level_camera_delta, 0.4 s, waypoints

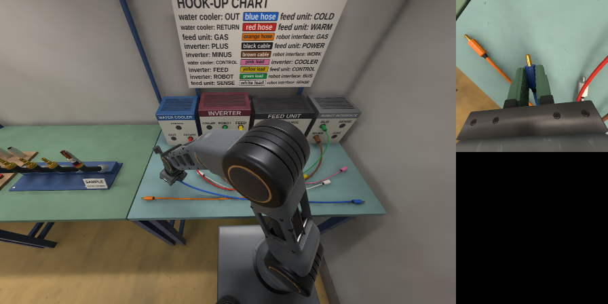R -228 551 332, -35 92 19, 49 0 87, 14. Base. Camera 628, 0 76 65, 100 0 0

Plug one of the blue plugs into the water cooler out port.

R473496573500551500486 B500500500
